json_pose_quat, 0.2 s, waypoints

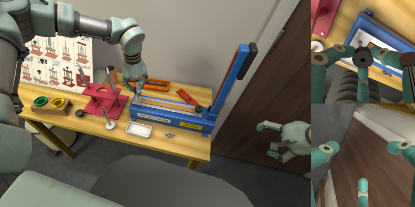R 452 -291 988, 40 13 -91, 91 2 41, 80, tips 0 -48 147, 42 24 147, -42 24 147. L 518 234 1012, 1 0 -100, 90 -45 1, 27, tips 0 21 146, 19 -11 146, -19 -11 146. Base. Head 17 50. Camera 99 23 1475, 61 19 -77, 29 -96 0
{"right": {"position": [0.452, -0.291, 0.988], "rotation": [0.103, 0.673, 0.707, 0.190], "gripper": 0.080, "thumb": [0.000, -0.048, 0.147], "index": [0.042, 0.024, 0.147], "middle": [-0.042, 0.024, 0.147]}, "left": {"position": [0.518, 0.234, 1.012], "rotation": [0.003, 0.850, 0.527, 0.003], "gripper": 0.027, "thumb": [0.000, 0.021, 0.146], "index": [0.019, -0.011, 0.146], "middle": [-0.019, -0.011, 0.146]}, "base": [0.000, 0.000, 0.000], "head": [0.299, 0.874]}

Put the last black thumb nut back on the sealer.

{"right": {"position": [0.453, -0.291, 0.988], "thumb": [0.000, -0.049, 0.147], "middle": [-0.042, 0.023, 0.147]}, "left": {"position": [0.513, 0.240, 0.994], "rotation": [-0.003, 0.865, 0.501, -0.001], "gripper": 0.012, "thumb": [0.000, 0.012, 0.143], "index": [0.007, -0.004, 0.140], "middle": [-0.005, -0.003, 0.140]}, "head": [0.297, 0.873]}
